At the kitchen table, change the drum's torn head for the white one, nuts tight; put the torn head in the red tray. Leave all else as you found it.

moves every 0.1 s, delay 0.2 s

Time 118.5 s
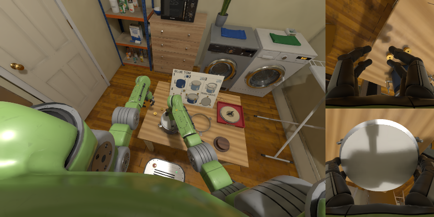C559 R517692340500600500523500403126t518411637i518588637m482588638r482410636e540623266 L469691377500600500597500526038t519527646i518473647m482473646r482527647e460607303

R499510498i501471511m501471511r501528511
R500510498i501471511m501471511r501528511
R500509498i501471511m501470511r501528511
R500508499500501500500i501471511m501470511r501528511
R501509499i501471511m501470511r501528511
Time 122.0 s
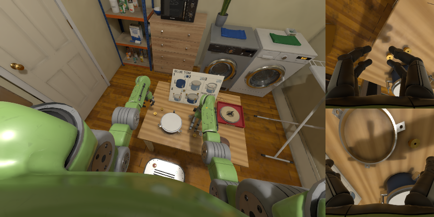C559 R572702345499600499450499413126t518399627i518602629m482602629r482397629e559626272 L469691377500600500597500526038t519527646i518473647m482473646r482527647e460607303

R516509501501506499500
R507504500501503500500
hold
hold
hold
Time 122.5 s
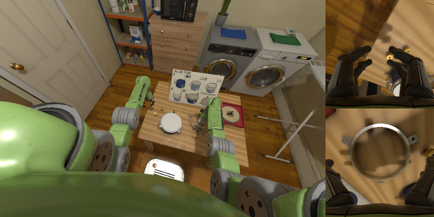C559 R582708347499600500438499421126t518399627i518602629m482602629r482397629e562626274 L469691377500600500597500526038t519527646i518473647m482473646r482527647e460607303

hold
hold
R499499499
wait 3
R500505499500500499500
R499511498
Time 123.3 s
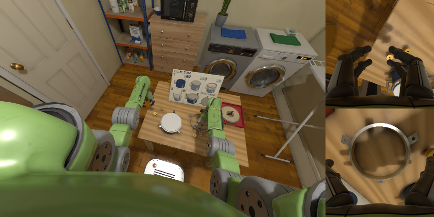C559 R582708347500600500439500421126t518399627i518602629m482602629r482397629e562626274 L469691377500600500597500526038t519527646i518473647m482473646r482527647e460607303

R499514498
R500513499
R500513499
R500512499
R500511498
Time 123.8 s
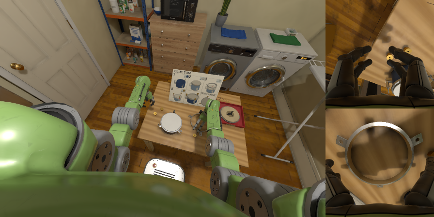C559 R582714346500600500439500421126t518399627i518602629m482602629r482397629e562627276 L469691377500600500597500526038t519527646i518473647m482473646r482527647e460607303

R500507500
hold
hold
R500499499
hold
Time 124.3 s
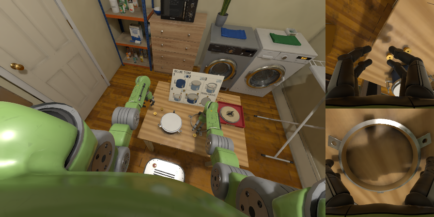C559 R582719346500600500439500421126t518399627i518602629m482602629r482397629e563627277 L469691377500600500597500526038t519527646i518473647m482473646r482527647e460607303

Rt500503502i500497502m500497502r500504502
Rt500509507i500490506m500490506r500510506
Rt500512510i500487508m500487508r500513508
Rt500512509i500488507m500488507r500513508
Rt500502501i500498501m500498501r500503502
Rt500505502i500490505m500490505r500510505
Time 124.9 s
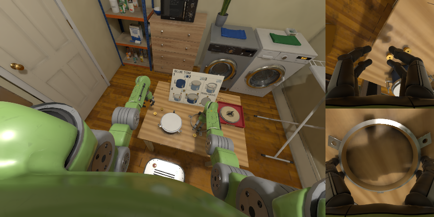C559 R582719347500600500439500421126t518409636i518592635m482592635r482408635e563627277 L469691377500600500597500526038t519527646i518473647m482473646r482527647e460607303

Rt500513506i500478510m500478510r500522510
Rt500518508i500471512m500471512r500529512
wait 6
R500499499
R500494499
R499486499
R496473499501499500500
R490463498500496500500
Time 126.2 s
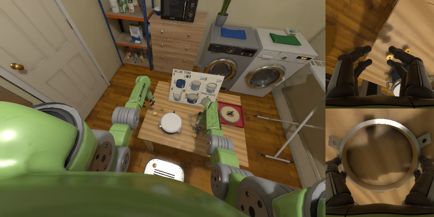C559 R582717346500600500439500421126t518411636i518590636m482590636r482410636e562627276 L469691377500600500597500526038t519527646i518473647m482473646r482527647e460607303

R478460496500492500500
R467461496500488500500
R461463495499485500500
R458464496499483500500
R453472495499481500500
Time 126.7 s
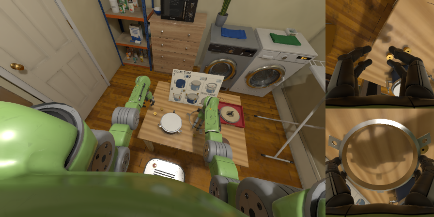C559 R571699345501600501450501413126t518411636i518590636m482590636r482410636e556626268 L469691377500600500597500526038t519527646i518473647m482473646r482527647e460607303

R449481494500480500500
R446489493500479501500
R445493493499479501500
R445496494499478501500
R446498494500479501500
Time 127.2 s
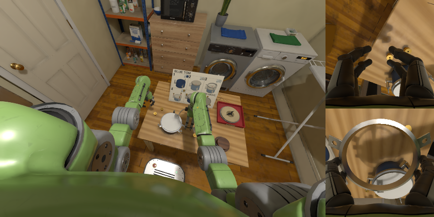C559 R545688342501600501484501401126t518411636i518590636m482590636r482410636e548624264 L469691377500600500597500526038t519527646i518473647m482473646r482527647e460607303

R452501494500481501500
R459502495500484500500
R470501496500488501500
R482501497500493501500
R492500498500496501500
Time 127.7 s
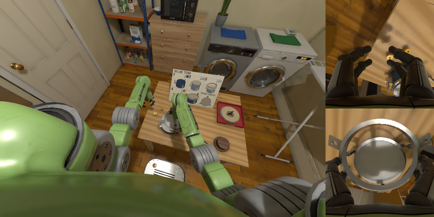C559 R520689340501600500518500402126t518411636i518590636m482590636r482410636e541624266 L469691377500600500597500526038t519527646i518473647m482473646r482527647e460607303

hold
hold
hold
Re501491500
Re500493501
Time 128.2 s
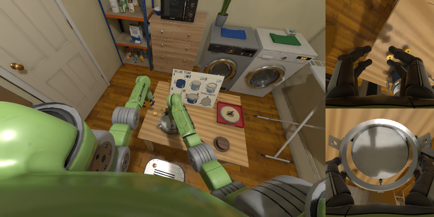C559 R517689340500600500523500403126t518411636i518590636m482590636r482410636e540624266 L469691377500600500597500526038t519527646i518473647m482473646r482527647e460607303

hold
R500500498
R501502498
R501503498i500472511r500526510
R501503498
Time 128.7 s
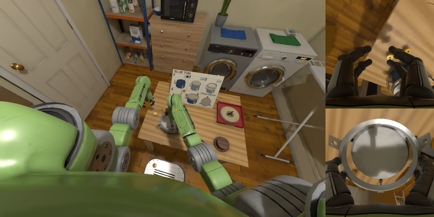C559 R517690340500600500523500403126t518411636i518590636m482590636r482410636e540623266 L469692377500600500597500526038t519527646i518473647m482473646r482527647e460608303

R501504498
R501507498
R501509498
R500510499
R500509499
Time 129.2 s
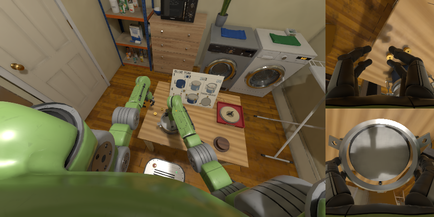C559 R517694339500600500523500403126t518411636i518590636m482590636r482410636e540624266 L469692377500600500597500526038t519527646i518473647m482473646r482527647e460608303

R500508499
R501505499
R501502499
hold
hold
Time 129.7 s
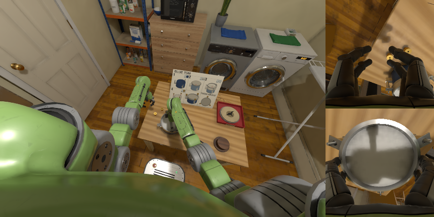C559 R517698339500600500523500403126t518411636i518590636m482590636r482410636e540625266 L469692377500600500597500526038t519527646i518473647m482473646r482527647e460608303

Rt500508504i500486507m500487507r500513506
Rt500501500i500500501m500500501r500500501
Rt500499499i500501499m500501499r500499499
R501498499t500498499i500501499m500501499r500499499
R501494498t500498499i500501499m500501499r500498499
R500489498t500497498i500503499m500503499r500497499
R500486498t500492494i500510494m500510494r500490494
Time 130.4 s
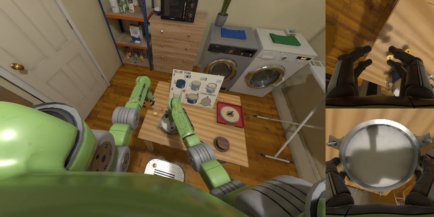C559 R517697339500600500523500403126t518408634i518592635m482592635r482408635e540625266 L469692377500600500597500526038t519527646i518473647m482473646r482527647e460608303

R500485499t500492494
Rt500494495
hold
hold
hold
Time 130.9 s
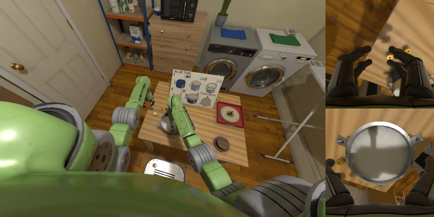C559 R517692339500600500523500403126t518400628i518602629m482602629r482398629e541624266 L469692377500600500597500526038t519527646i518473647m482473646r482527647e460608303

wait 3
R501500499
hold
R501499499
hold
hold
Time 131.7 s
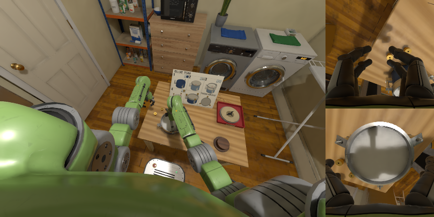C559 R517692339500600500523500403126t518399627i518602629m482602629r482398629e541624266 L469692377500600500597500526038t519527646i518473647m482473646r482527647e460608303

R501497498t500506505i500493504m500494504r500507504 L506502498i500502500m500501500r500499500e502507500
R501494498t500512510i500487508m500488508r500513508e501496499 L513505498t500496499i500508498m500507498r500493498e505513499
R503490497500498500500t500512510i500487509m500487508r500513509 L523510496t500498500i500502500m500502500r500498500e509516500
R505487496500495500500t500512509i500488508m500489507r500512508 L532514496t500497500i500504499m500504499r500496499
R508491493500492500500t500511508i500489508m500491506r500511508 L541520495t500500501i500497501m500498501r500502501
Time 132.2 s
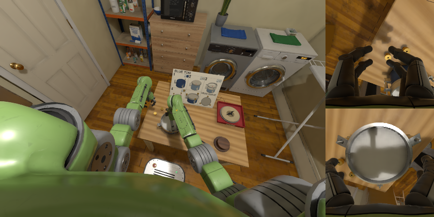C559 R518689339500600501524500403126t518410636i518591636m482592636r482409636e541622265 L474693377500600500597500526031t519525646i518478646m482477646r482523646e463611303

R511492492500489500500t500511507i500486508m500489507r500514508 L545520495
R515496489500485500500t500510506i500487507m500487508r500513507 L543520495
R518498487500481500500t500509504i500487504m500487506r500513504 L537517495501499500500
R522500485500477500500t500507502i500489502m500488503r500511502 L527512496
R525499483500474500500t500506500i500488500m500488501r500512500 L517507497
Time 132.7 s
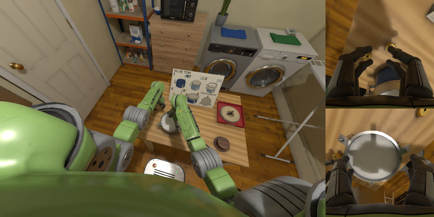C559 R524685334500600501546501411126t518426646i518573646m482576646r482427646e544621259 L495703375499600500596501526034t519525647i518475647m482476646r482524647e472612307

R529500481500471499500t500505500i500489500m500488500r500511500 L508503498
R531500480500469499500t500505500i500489500m500489500r500511500 L503500499
R532500481500468499500t500509500i500489500m500489500r500511500
R532500481500468499500t500509500i500489500m500489500r500511500
R532502482499468499500t500509500i500489500m500489500r500511500
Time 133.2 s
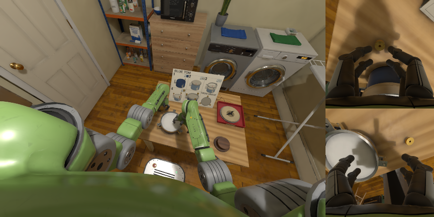C559 R539685325500600501585501448102t518436647i518555647m482557647r482445647e549620248 L500706374500600500596500527034t519525647i518475647m482476646r482524647e474613308

R532504483499468500500t500509500i500489500m500489500r500511500
R530507484500470500500t500509500i500489500m500489500r500511500e503494488
R527510486500473499500t500509500i500489500m500488500r500512500
R523512488500477499500t500509500i500488500m500488500r500512500
R519513490500481499500t500510500i500488500m500488500r500512500
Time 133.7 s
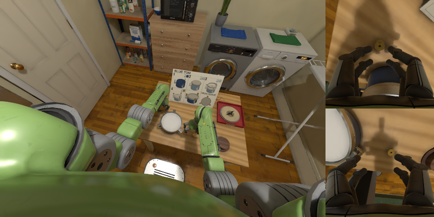C559 R555690317499600500600501501071t518451647i518538647m482540647r482462647e551619240 L500707375500600500596500527034t519525647i518475647m482476646r482524647e474613308

R515516492500485499500t500509500i500495500m500488500r500505500
R512519494500489499500t500511500i500494500m500495500r500506500
R509521496500492500500t500512500m500495500
R507522496501493500500i500498500m500499500r500502500
R505519497501495499500t500504499i500492498m500492498r500508498
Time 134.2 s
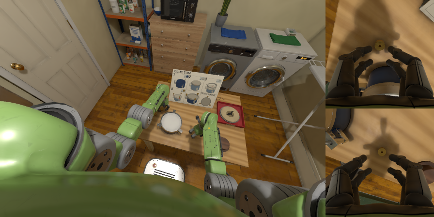C559 R563699313499600500596501527043t518467647i518527647m482527647r482473647e551621239 L500707375500600500596500527034t519525647i518475647m482476646r482524647e474613308

R503515497500496499500t500503500i500499500m500499500r500501500
R502510498500497500500t500504499i500495499m500496499r500504499
R502506499501498500500t500503500i500502501m500502501r500497501
R501504498i500502500r500498500
hold
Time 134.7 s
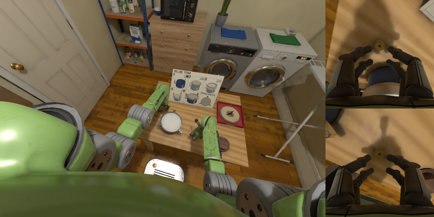C559 R565706313500600500594500534031t518475646i518522646m482523646r482477646e552623239 L500707375500600500596500527034t519525647i518475647m482476646r482524647e474613308

hold
Rm500501500
hold
hold
hold
R499499500
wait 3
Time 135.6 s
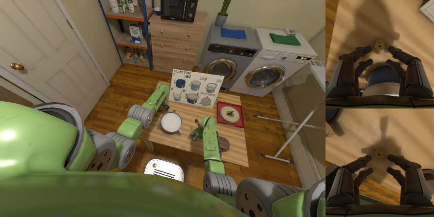C559 R565707313500600501594500534034t518475647i518525646m482525647r482475646e552623239 L500707375500600500596500527034t519525647i518475647m482476646r482524647e474613308

R499505499500502500500e500499501 L498502498500507499500e499506499
R499510498499503500500e500498502 L497505498500514499500e498511498
R499511498499502500500e501498504 L497507498500513500500e499510499
R499509499500501500500 L498507499500508500500
R500507500 L499507499500504500500
R500507499 L500508499
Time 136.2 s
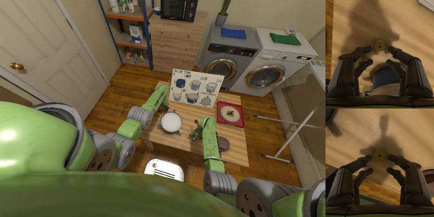C559 R565710313500600500595500531034t518475647i518525646m482525647r482475646e552622241 L499708374500600500599500512034t519525647i518475647m482476646r482524647e473616308

L500507499
L500506499
hold
hold
hold
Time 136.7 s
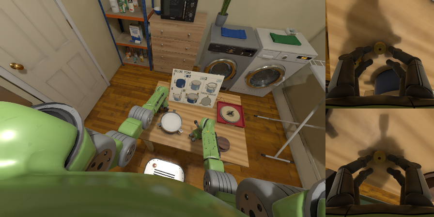C559 R565712312500600500595500531034t518475647i518525646m482525647r482475646e552623241 L499712374500600500600500509034t519525647i518475647m482476646r482524647e474616309

Rt500505500i500495500m500494500r500505500 Lt500495500i500505500m500505500r500495500
R499500500 L500500499
Rt500505500m500494500 Lt500495500i500505500r500495500
Rt500505500i500495500m500495500r500505500 Lt500495500i500505500m500505500r500495500
Ri500495500 Lt500497499i500504499m500503499r500497499
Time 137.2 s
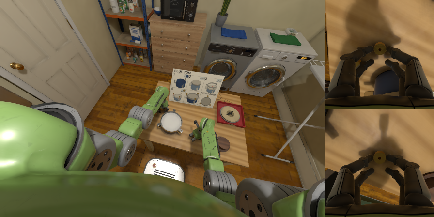C559 R565712313500600500595500531025t518480647i518521647m482520647r482479646e552623241 L499712374500600500600500509025t519520647i518479647m482480646r482520647e474616309

Rt500504498i500493498m500493497r500506498 L499499499t500493497i500512496m500510497r500490497
Rt500509496i500486494m500487494r500512495 Lt500488494i500519492m500516493r500484493
Rt500514494i500480491m500482492r500517493 Lt500487494i500520491m500516493r500484493
R500499500i500481492m500487494r500513494 Lt500486495i500521492m500511495r500489495
Rt500515495i500481493m500492497r500508497 Lm500507498r500493498
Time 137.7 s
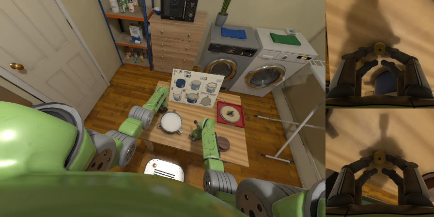C559 R565712313500600500595500531021t518481646i518518646m482506642r482492642e552623241 L499712374500600500600500510020t519518646i518482646m482494642r482506642e474616309

hold
hold
R499496499 L500496499
R499490499 L500490499
R497482499500499500500e499500495 L499479497
R492473500500498500500t500512495i500482493m500495498r500506498e498498494 L498468494e498496495
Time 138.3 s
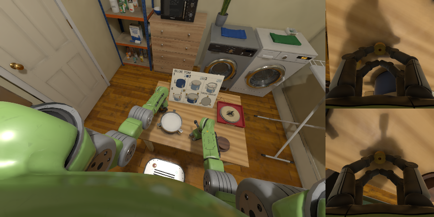C559 R565711313500600500595500531020t518482647i518519646m482505642r482493642e552622241 L499711374500600500600500510020t519518646i518482646m482494642r482506643e474616308

R483466500500495500500r500505498 L498460489500501500500
R474463500500492500500i500483494 L497454483500502500500
R468463501500491500500m500496498 L496456475500502500500
R466463502500491500500 L495463468499502500500
R467467502500491500500 L493475459499503501500
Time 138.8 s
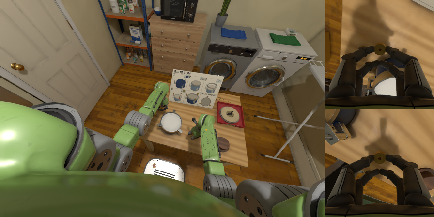C559 R557697313500600500592500539020t518482646i518519646m482505642r482493643e551620236 L498693369501600501600499508020t519518646i518482646m482494642r482506643e469614296

R468474502499491501500e499499504 L492483453499504501500
R473484502499492501500e498501506 L492490448499505500500e484504455
R480492501500494500500 L492495446498504500500e483510454
R488497500500496500500e499500502 L492499448498504501500e482511457
R495499499e500498502 L492502453499504501500e483507462
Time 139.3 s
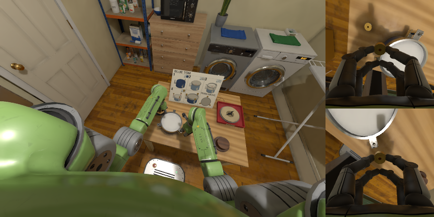C559 R541683315500600500585500553020t518482646i518519646m482505642r482493643e550618238 L494682346501600502600499501020t519518646i518482646m482494642r482506643e461615273

Re500498501 L494502463499503500500
L496502474499502500500
L498502485
L499501493
hold
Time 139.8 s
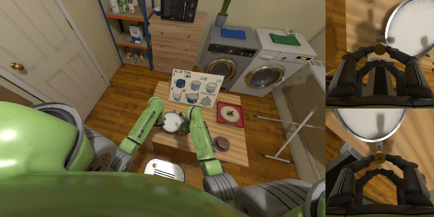C559 R539682315500600500584500555020t518482646i518519646m482505642r482493643e550617239 L491682328500600501600500496020t519518646i518482646m482494642r482506643e455616259

L500500499499500500500
hold
Le499507499
Re500499500 Le500508499
hold
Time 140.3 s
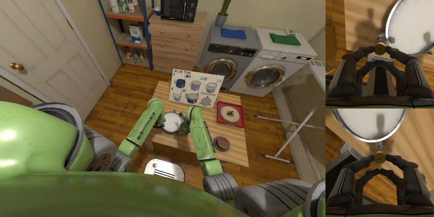C559 R539682315500600500584500555020t518482646i518519646m482505642r482493643e550617239 L491683327500600500600500496020t519518646i518482646m482494642r482506643e455616259

hold
hold
R498502502 L500501502
R497504504 L500503505
R497505505 L500504506
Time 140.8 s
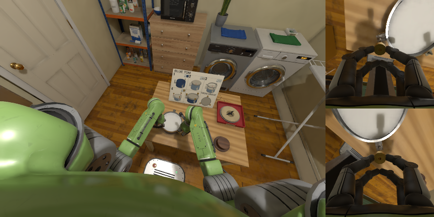C559 R539682315500600500584500554020t518482646i518519646m482505642r482493643e550616239 L491682327500600500600500496020t519518646i518482646m482494642r482506643e455617259

R497504504 L501504505
R498504502 L501504502
R499505500 L500503501
R499504499 L500503500
R499504499 L500504499
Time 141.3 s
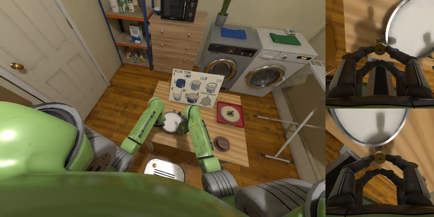C559 R537685317500600500584500555020t518482646i518519646m482505642r482493643e549618241 L492685329500600500600500496020t519518646i518482646m482494642r482506643e456618261

R500504500 L500505498
R500505500 L500505499
hold
hold
hold
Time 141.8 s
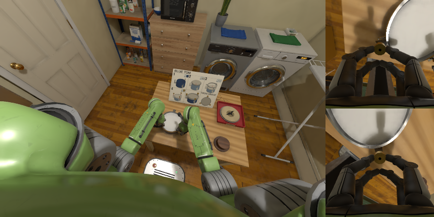C559 R537688318500600500584500555020t518482646i518519646m482505642r482493643e549619242 L492687329500600500600500496020t519518646i518482646m482494642r482506643e456619261

hold
R500502499t500511496r500504498 L500502499
R500504499 L500505499
R500505499 L500506499
R500504499500502500500 L499504499500503500500
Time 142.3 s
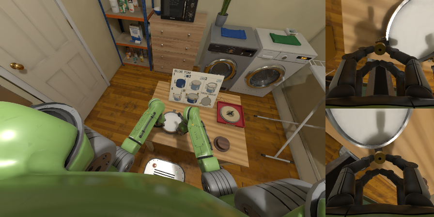C559 R537688318500600500584500555020t518482646i518519646m482505642r482493643e549619242 L492688330500600500600500496020t519518646i518482646m482494642r482506643e456619261

R498502498500514500500 L497502499501514500500
R496500497500528500500i500484494 L495500500501528500500
R494500498500543500500 L494500501500542501500
R492501499500553500500 L493500503500552501500
R492500500500556500500 L493500505500556500500
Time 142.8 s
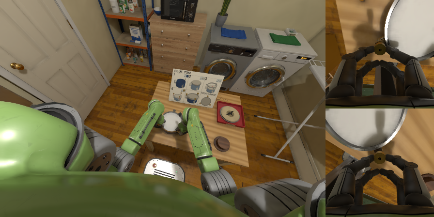C559 R536690317500600500596500529020t518482647i518519646m482505642r482493643e549621242 L490690330500600501595500468020t519518646i518482646m482494642r482506643e456621261

R492500502500557500500 L494500506500557500500
R493500504500558501500 L496500507500558501500
R494500505500558501500 L498500508500558501500
R496501506500557500500 L500500508500558501500
R497500507499557500500 L501500507500557501500
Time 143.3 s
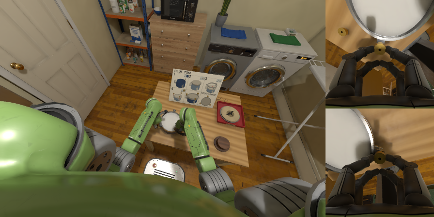C559 R532690318499600500574501432020t518482647i518519646m482505642r482493643e549625243 L487690333500600501521501402020t519518646i518482646m482494642r482506643e457624263

R499500507500557500500 L503500507500557501500
R501501507500558500500 L505500506500558501500
R503501507500558500500 L506500504500558500500
R504500506500558501500 L507501503500557500500
R506500505500557501500e500501506 L508501501500557501500
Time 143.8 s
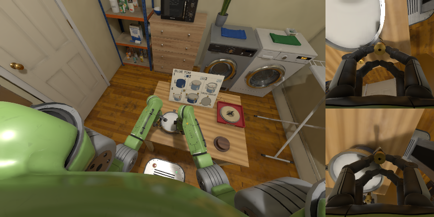C559 R531690322500600501478501403020t518482647i518519646m482505642r482493643e548629247 L489690337500600501425500434020t519518646i518481646m482494642r482506643e459627267

R507501504499558500500 L509500499500558501500
R508501502499557500500 L508500497500558501500
R509500501500557500500 L508501496500558500500
R509501499500558500500 L507501494500558500500
R509501497500558500500 L506500492500557500500
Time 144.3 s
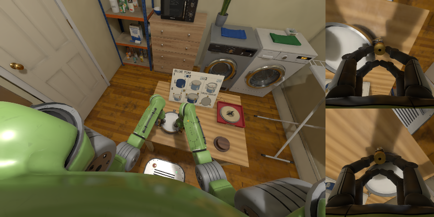C559 R534690325500600500404500471020t518482646i518519646m482505642r482493643e548630249 L493690338500600501405499532020t519518646i518481646m482494642r482506643e460630268

R508501495500557500500 L504501491500557501500
R507501494500557500500 L503501490500558501500
R506500492500558500500 L501501490500558500500
R505500491500557500500 L499501490500557500500
R503501491499557500500 L497501490500557501500
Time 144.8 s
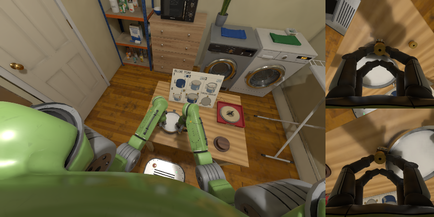C559 R538690324500600501428500569020t518483646i518519646m482505642r482493643e549634247 L496690335500600501482499598020t519518646i518482646m482494642r482506643e459633266

R501501491499556500500e501502494 L496501491500556501500
R500501492500548500500i499482493 L495501493500548500500
R499500493500537500500 L495500494500537500500
R499500496500521500500 L497500497500521500500
Li500519492m500506497r500494497
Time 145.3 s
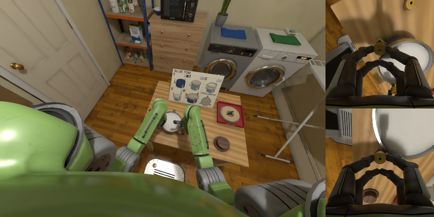C559 R539690321500600500515500599020t518483646i518520646m482505642r482493643e549636244 L495690331500600501570499572020t519518646i518482646m482494642r482506643e457635264

R500500499500501500500 L499500499500501500500
hold
hold
R500500499500498500500t500508497i499486496 L499501499500498500500t500490497i500514495m500504498r500496498
R500500500500497500500t500503499i500495499m500499500r500501500 L500501500500497500500t500497499i500505498m500501499r500499499
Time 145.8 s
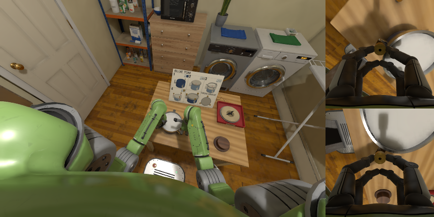C559 R539690320500600500528500596020t518483646i518519646m482505642r482493643e549636244 L495690331500600501578500562020t519518646i518482646m482494642r482506642e457635263

R500501500500493500500t500499500i500501500m500501500r500499500 L500500500500493500500t500501500i500499500m500499500r500501500
R500501501500487500500t500499500i500501500r500499500 L501500501500486500500t500501500i500499500m500499500r500501500
R500500503500476499500t500498500i500502500m500502500r500498500 L502500502499475500500t500501500i500498500m500498500r500502500
R499499505500464499500t500498500i500501500m500503500r500497500 L503500504499464500500t500502500i500498500m500498500r500502500
R498499507500453500500t500494500i500505500m500509501r500492501 L503499506500454500500t500505499i500495500m500492501r500508501
